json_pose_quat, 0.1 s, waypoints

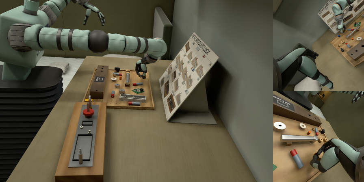R 618 -126 855, -1 0 -100, -47 88 0, 1, tips 21 28 90, 16 46 91, 5 36 54. L 383 132 1067, 0 0 -100, -100 0 0, 81, tips 13 10 103, 18 -89 104, 3 -90 105. Base. Camera 411 -1320 1327, 14 90 -41, 99 -13 5
{"right": {"position": [0.618, -0.126, 0.855], "rotation": [0.003, 0.241, -0.970, 0.000], "gripper": 0.001, "thumb": [0.021, 0.028, 0.090], "index": [0.016, 0.046, 0.091], "middle": [0.005, 0.036, 0.054]}, "left": {"position": [0.383, 0.132, 1.067], "rotation": [0.001, 0.707, -0.707, -0.001], "gripper": 0.081, "thumb": [0.013, 0.010, 0.103], "index": [0.018, -0.089, 0.104], "middle": [0.003, -0.090, 0.105]}, "base": [0.000, 0.000, 0.000]}

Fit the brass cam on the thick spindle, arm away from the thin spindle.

{"right": {"position": [0.617, -0.136, 0.875], "rotation": [0.002, 0.248, -0.969, 0.000], "gripper": 0.000, "thumb": [0.021, 0.032, 0.088], "index": [0.017, 0.042, 0.089]}, "left": {"position": [0.384, 0.132, 1.067], "rotation": [0.001, 0.707, -0.707, 0.000]}}
